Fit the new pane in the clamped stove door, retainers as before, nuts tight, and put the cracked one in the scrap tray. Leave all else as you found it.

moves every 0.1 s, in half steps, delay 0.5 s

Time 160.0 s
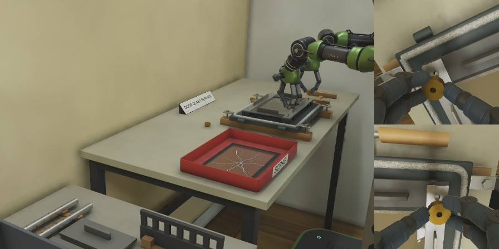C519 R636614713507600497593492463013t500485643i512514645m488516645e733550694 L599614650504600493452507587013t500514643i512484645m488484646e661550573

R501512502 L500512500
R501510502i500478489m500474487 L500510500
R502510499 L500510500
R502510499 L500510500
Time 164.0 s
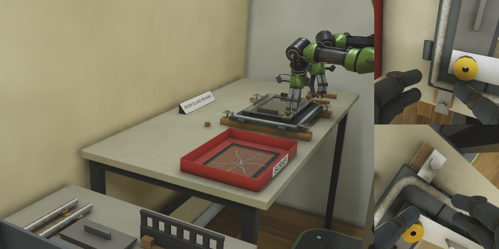C519 R645618706505597475522474406034t500473646i512525647m488525646e731552698 L602618640488597477543526587034t500527646i512475647m488476646e661552578

R556498527500486500500 L563498488501486502500t500501500
R583498510501486502500 L576498459501486502500
R580498493501486502500 L564498447500486500500
R553502468500486500500t500505499 L523502442499486498500
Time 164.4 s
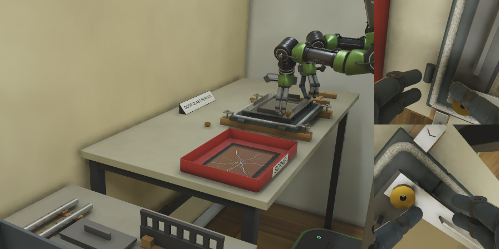C519 R632618707509597476530474408033t500475646i512525647m488525646e719557700 L592618648491597476534526590033t500525646i512475647m488476646e654557586

R506500447500486500500t500505499 L473500456500484500500t500495499
R454500448500486500500t500502500 L432502488500484500500t500499500
R425500473500486500500 L422500526500486500500
R419502514498486501500t500498501 L443500560500486500500
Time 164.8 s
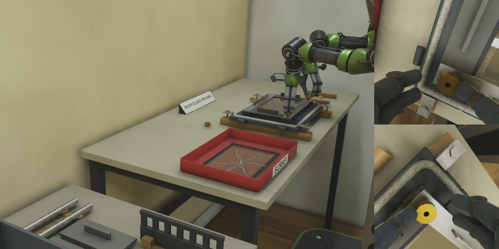C519 R641618712510597476537474411038t500469646i512525647m488525646e726554696 L602618646493597476527526593039t500531646i512475647m488476646e657554579

R445502545499486498500t500496501 L482502567500486500500t500505501
R497500549499486498500t500498500 L528502539498486501500
R546498538500486500500 L561500500500486500500
R579498527501486502500 L582498474500486500500
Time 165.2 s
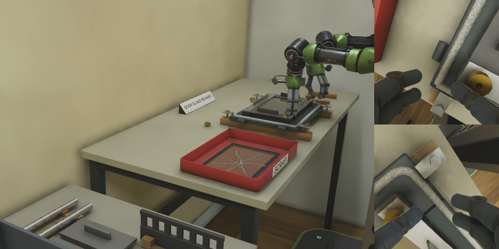C519 R642618703512597478545475414031t500477645i512525647m488525646e730552701 L598618639495597475518525595030t500522645i512475647m488476646e663552580

R581498510501486502500 L572496461501484502500
R559500478500486500500t500504499 L536500448500486500500t500495499
R518500452500486500500t500505499 L484500451500486500500t500494499
R467500443500486500500t500502500 L438502475500486500500t500498500
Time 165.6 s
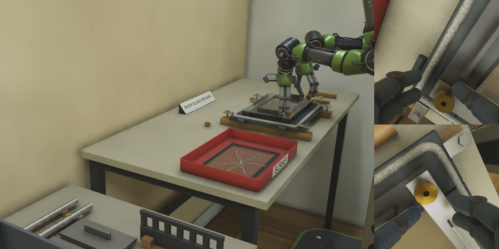C519 R635618710515596478552473419034t500473646i512525647m488525646e721556699 L595618648498597474510526596034t500526646i512475647m488476646e655556584

R433502459500486500500 L421500508500484500500
R418502496500486500500 L432500546500484500500
R437502531499484498500t500496501 L466502560500486500500t500505501
R484500547499486498500 L517502543500486500500t500505501
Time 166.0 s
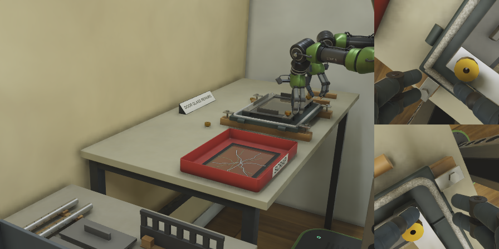C519 R647618709516597480560474424034t500473645i512525647m488525646e733551696 L605618640500597475500525597034t500526646i512475647m488476646e662551574

R535498546498486501500t500499500 L558500514500486500500t500502500
R570498542501486502500 L585498493500486500500
R577498526501486502500 L580496477500486500500t500499500
R562500490500486500500 L547500458500486500500t500495499
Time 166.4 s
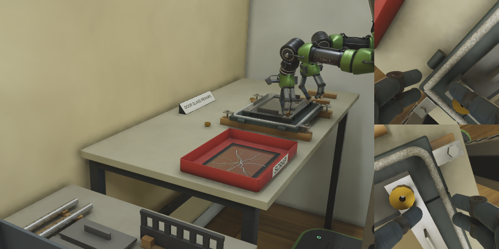C519 R636618706518597482566474430033t500475645i512525647m488525646e723555700 L594618645503597475491525596032t500525646i512475647m488476646e658555584

R527500456500486500500t500505499 L495500449500484500500t500494499
R481500437500486500500t500502500 L446500460500484500500t500498500
R444500445500486500500 L423500488500484500500
R422502479500486500500 L425502531500486500500t500502501
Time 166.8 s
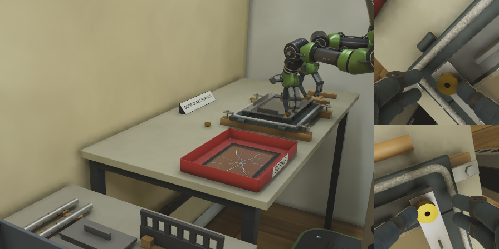C519 R641618713519597482571474435038t500470646i512525647m488525646e727554694 L603618647504597475484526595039t500531646i512475647m488476646e656554577

R430502516500486500500t500496501 L453502554500486500500t500504501
R470500544499486498500 L502502553500486500500t500504500
R507500547500488500500t500499500 L537500534500488500500
R521498531 L540498516t500501500
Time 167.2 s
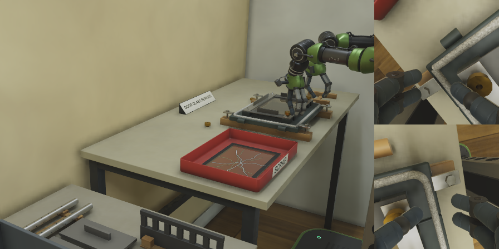C519 R646618706520597485577474441030t500477645i512525647m488525646e733551696 L603618639507597475475525593031t500523645i512475647m488476646e662551574

R517498513501496502500
L509498499500498500500t500499500
hold
Rt500503499 Lt500497499
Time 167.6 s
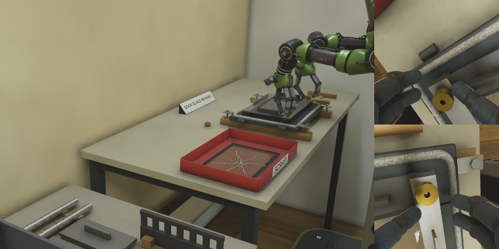C519 R636618709523596486581473448034t500474646i512525647m488525646e724555698 L596618647509597476467526591034t500526646i512475647m488476646e657555582

R511500507 L512500497t500496499
R539500521 L544500492
R560500522t500503500 L561500482
R560500492 L544500457
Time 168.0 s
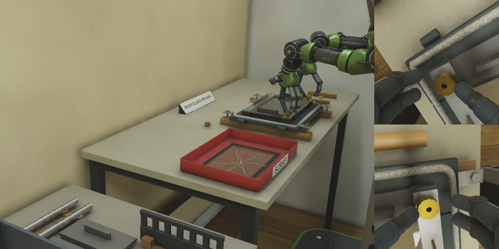C519 R638618712522597487583475450036t500472646i512525647m488525646e725554695 L600618648509597476465525590036t500529646i512475647m488476646e655554579

R536498455 L502500442t500496500
R491498431t500499500 L451500450500500500500t500499500
R453500437 L423500481t500501500
R422502472 L421500524
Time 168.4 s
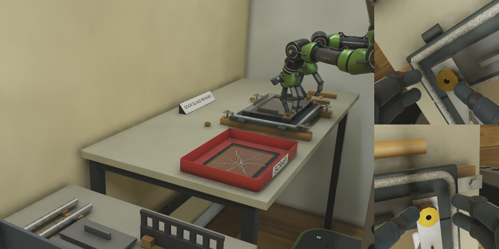C519 R641618715522597487583474450035t500472645i512525647m488525646e726554693 L604618648510597476465526590036t500528646i512475647m488476646e655554577

R427502511t500496501 L448502550t500504501
R468500540 L498502548t500505501
R518500550t500499500 L546500530t500502501
R555498553 L579498511
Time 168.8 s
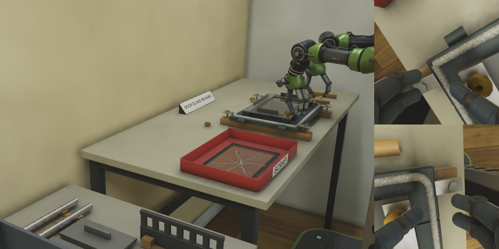C519 R646618706522597488583475450031t500477645i512525647m488525646e732551698 L602618639509597477465525590030t500523645i512475647m488476646e663551577

R568498538 L581498491t500499500
R563500499500500500500t500504500 L553500463
R535500458 L503500447t500494499
R489500432t500502500 L450500453t500498500
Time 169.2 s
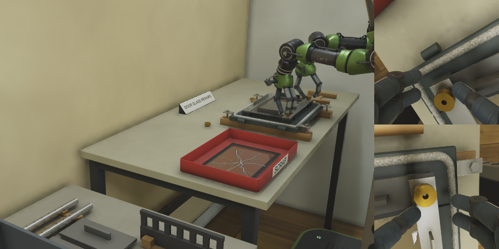C519 R637618710523596487583474450034t500473646i512525647m488525646e725555698 L597618647510597476465526590034t500527646i512475647m488476646e657555581

R450500437 L422500479
R422502472t500497500 L420502523t500502500
R427502511 L446502549t500505501
R468500540 L497502549t500506501
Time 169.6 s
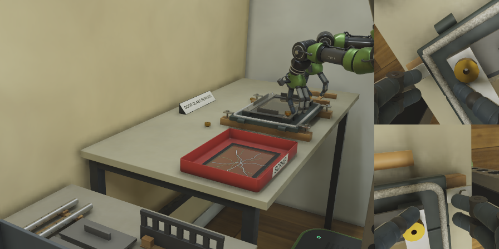C519 R647618714522597487583474450034t500473646i512525647m488525646e731551690 L608618644509597476465526590035t500527646i512475647m488476646e655551571

R518500552 L546500530
R555498553 L579498511t500501500
R569498537 L579498492t500499500
R562500498t500503500 L551500464t500495499
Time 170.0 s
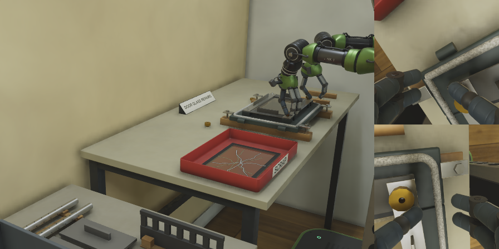C519 R638618706522597487583474450033t500475645i512525647m488525646e726554699 L596618643510597476465526590031t500524645i512475647m488476646e659554581

R535500458t500504500 L503500447t500494499
R489500432t500502500 L450500453
R450500437 L422500479t500499500
R421502471t500497500 L420502523t500502501
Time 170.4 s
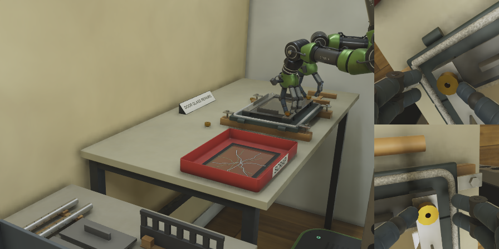C519 R641618714522597486583474450037t500470646i512525647m488525646e727554693 L603618648509597476465526590039t500531646i512475647m488476646e655554577

R427502511 L446502549t500505501
R470500539 L498502548
R519500551 L546500530
R555498553 L579498511t500501500
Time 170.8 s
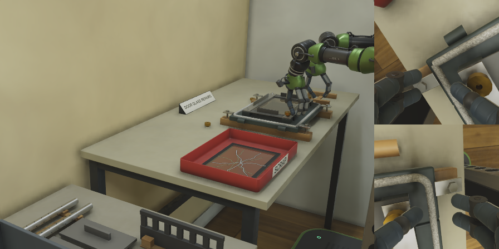C519 R647618708522597487583474450030t500477645i512525647m488525646e734550694 L604618640509597476465525590030t500523645i512475647m488476646e661550573

R567498537 L579498492t500499500
R562500498t500503500 L553500463
R535500458t500504500 L503500447t500494499
R489500432 L450500453t500498500
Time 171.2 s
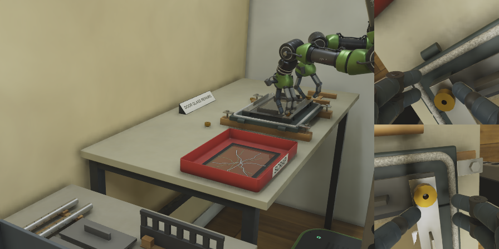C519 R637619710523596486583473450034t500474645i512525647m488525646e725555698 L597618647510597476465526590034t500527646i512475647m488476646e657555581

R450500437 L422500479
R421502471 L420502523t500502500
R427502511t500496501 L446502549t500505501
R468500540 L497502549t500506501
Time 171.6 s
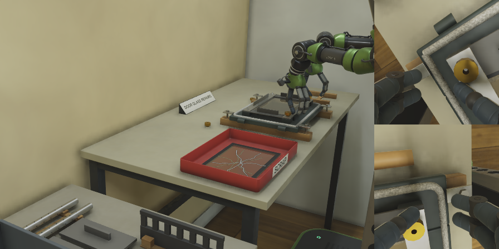C519 R648618712522597487583474450034t500474645i512525647m488525646e733550691 L607618643509597476465526590034t500526646i512475647m488476646e658550571

R519500551 L545500529t500502501
R555498553 L579498511
R568498536 L582498492t500499500
R562500498t500503499 L553500463t500495499
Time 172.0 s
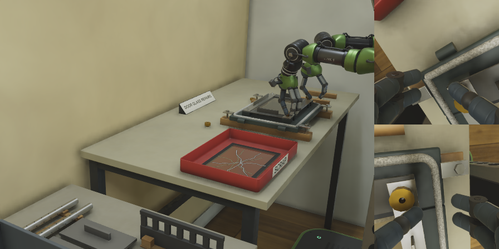C519 R640618705522597487583474450032t500476645i512525647m488525646e729553700 L597618642509597476465525590031t500523645i512475647m488476646e662553580

R535500458t500504499 L503500447t500494498
R489500432 L448500452t500498499
R450500437 L422500479
R421502471t500498501 L420502523t500502501
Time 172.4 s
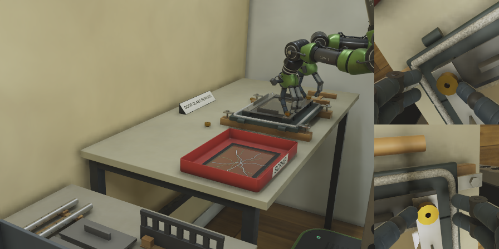C519 R641618714522597486583474450037t500470646i512525647m488525646e727554693 L603618648509597476465526590038t500531647i512475647m488476646e655554577

R427502511t500496501 L448502550t500504501
R470500539 L498502548t500504501
R519500551 L546500530
R555498553 L579498511t500501500
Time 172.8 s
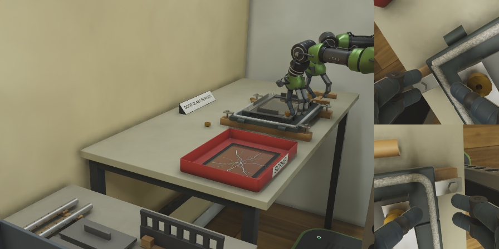C519 R647618708522597487583474450030t500477645i512525647m488525646e734550694 L604618640509597476465526590031t500523645i512475647m488476646e661550573

R568498538 L579498492
R562500498t500503499 L553500463t500496500
R535500458t500504499 L503500447t500494499
R489500432 L449500451t500498500
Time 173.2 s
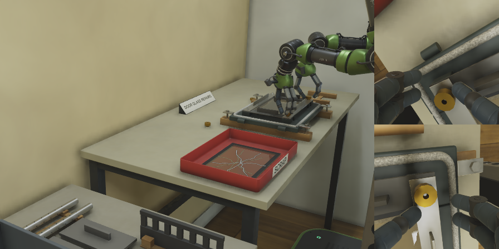C519 R637619710523596486583473450034t500474645i512525647m488525646e725555698 L597619647510597476465526590034t500526646i512475647m488476646e657555581

R450500437 L422500479
R421502471t500497501 L420502523
R427502511 L447502551t500504501
R465500542 L495502554t500505501
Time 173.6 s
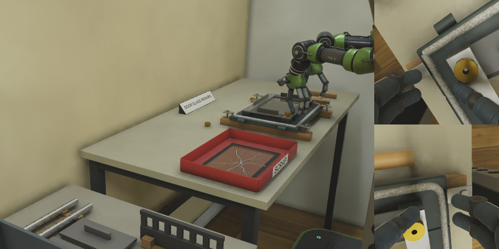C519 R647619714522597486583474450034t500473645i512525647m488525646e730551690 L608618644509597476465526590035t500527646i512475647m488476646e655551571

R503500547 L532500537t500502500
R520498532 L536498518
hold
hold
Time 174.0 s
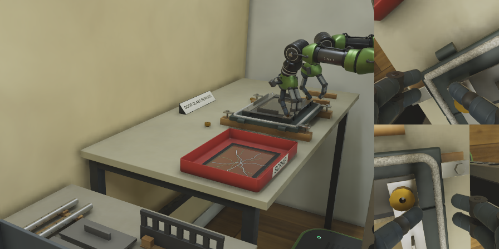C519 R640619705522597487583474450032t500475645i512525647m488525646e729553700 L597618642509597476465525590031t500524645i512475647m488476646e662553580

Rt500502500 Lt500498500
hold
R510500505 L512502497
R537500522t500503499 L544502492t500497500
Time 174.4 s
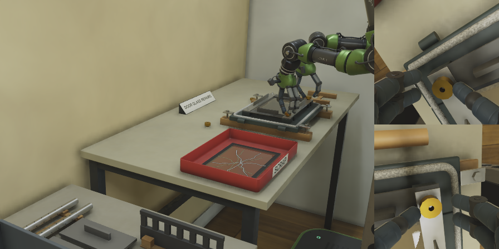C519 R639618712522597487583474450035t500472646i512525647m488525646e725554695 L600618648509597476465526590035t500528646i512475647m488476646e655554579

R557500521 L561502482
R559500493 L547502458t500496499
R536498455 L504500444
R491498431t500499500 L451498450t500500499
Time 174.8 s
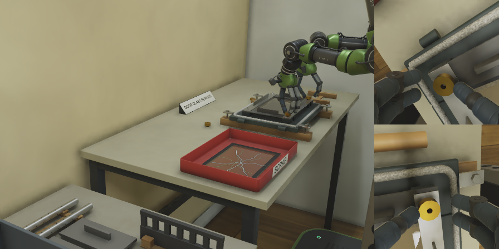C519 R639619713522597487583474450035t500473646i512525647m488525646e725554694 L600618649509597476465526590035t500527646i512475647m488476646e655554578

R453500437 L422500479t500501500
R422502472t500497501 L420502523t500503501
R427502511t500496502 L447502551t500505502
R466500540t500497501 L497502549
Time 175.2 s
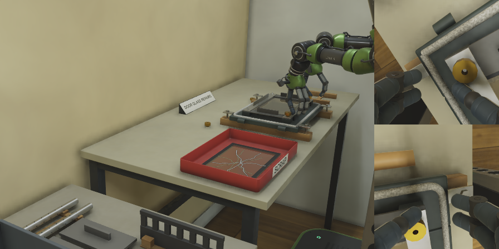C519 R647619714522597486583474450033t500475645i512525647m488525646e730551690 L608619644509597476465526590033t500525646i512475647m488476646e655552571

R517500551 L546500530
R555498556 L579498511t500500499
R569498537t500501500 L580496493
R562500498 L553500463
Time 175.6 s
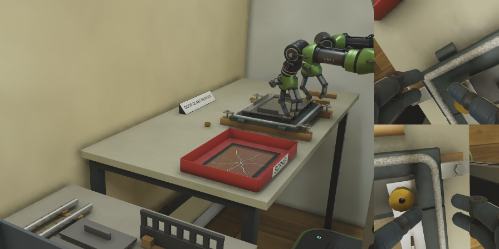C519 R640619705522597487583474450032t500475645i512525647m488525646e729553700 L597618642509597476465525590030t500522645i512475647m488476646e662553580

R532500457 L503500447t500495499
R487500433 L448500452t500498500
R450500437 L420500480
R421502471t500497500 L418502524t500502501
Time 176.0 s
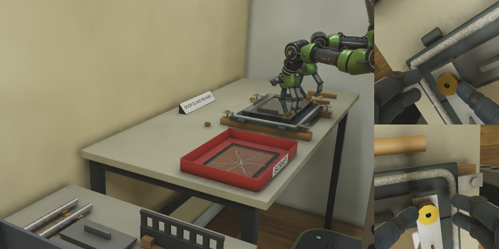C519 R641619715522597486583474450037t500471646i512525647m488525646e727554693 L603619648509597476465526590039t500531646i512475647m488476646e655554577

R427502511t500495501 L447504551t500504502
R468500540 L497502553t500505502
R519500551t500499500 L533500536t500503501
R556498555 L538498517t500501500
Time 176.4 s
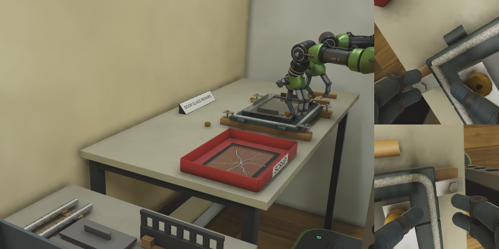C519 R647618708522597487583474450030t500477645i512525647m488525646e733550694 L604618640509597476465525590030t500523644i512475647m488476646e661550573

R569498537 Lt500500499
R562500498 Lt500499499
R532500457t500504500
R487500433t500501500 Lt500497499
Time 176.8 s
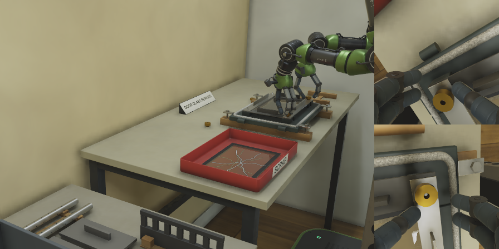C519 R637619711523596486583473450034t500473646i512525647m488525646e725554696 L597619648510597476465526590034t500527646i512475647m488476646e655555580

R450500437
R422502468 Lt500496499
R430502508t500493502
R471500536t500493501
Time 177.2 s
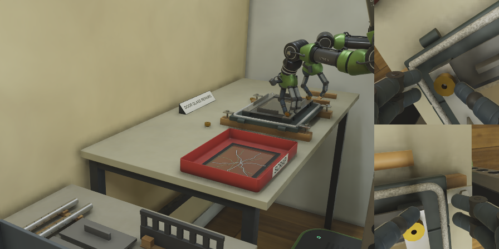C519 R647619714522597486583474450035t500473645i512525647m488525646e730551690 L601619648509597476465526590036t500528646i512475647m488476646e655554579

R519498551t500498500
R555498556 Lt500497500
R564498541
R560500499t500504500 Lt500497500
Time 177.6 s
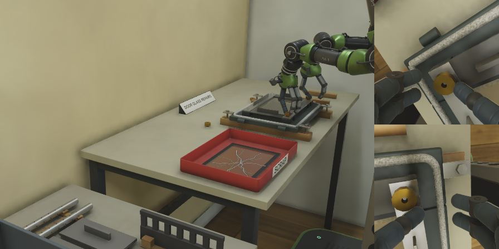C519 R640619706522597487583474450031t500477645i512525647m488525646e729553700 L601619649509597476465526590035t500527645i512475647m488476646e655554579

R532500457
R488500430 Lt500496499
R452500436
R421502466
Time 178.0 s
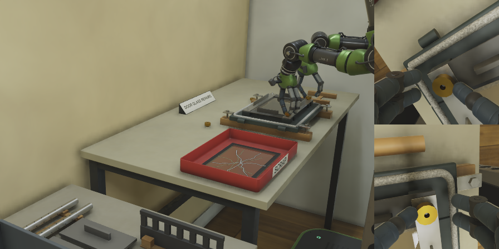C519 R642619714522597486583474450038t500470646i512525647m488525646e727554693 L600619649510597476465526590034t500527645i512475647m488476646e655554579

R427502507t500493501
R464500541t500492501
R501500548502498503500t500496500 L499500498503498501500
R515502533506490513500t500499500 L502502499513494506500
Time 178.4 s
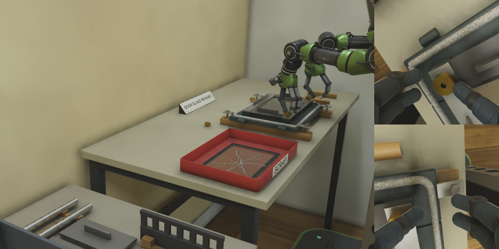C519 R646618708522597487582474450029t500479644i512525647m488525646e734550694 L601619649509597476465526590034t500527646i512475647m488476646e655554579

R511504514511484522500t500501500 L502504499521488511500
R504506502514480527500 L502506499526486512500
R498508501514482527500t500506500i500495500m500495500 L500508500526484512500t500499500i500505500m500506501
R497508502513482525500t500510500 L498510504526486512500t500501501m500509501
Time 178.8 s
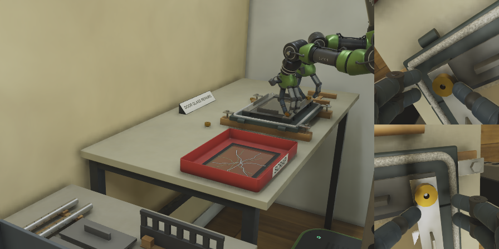C519 R637619710523597487583474450034t500473645i512525647m488525646e724555698 L600619649510597476465526590034t500526645i512475647m488476646e655554579

R497508502510486520500t500507500i500495500 L498508504521490511500i500505500m500504501
R498506501506492513500t500505500i500495500m500495500 Li500505500m500505500
R498502501t500499500i500495500m500495500 Lt500499500i500502500m500502500
R500500500501502502500t500501500i500499500m500498500 Lt500491497i500505498m500507497
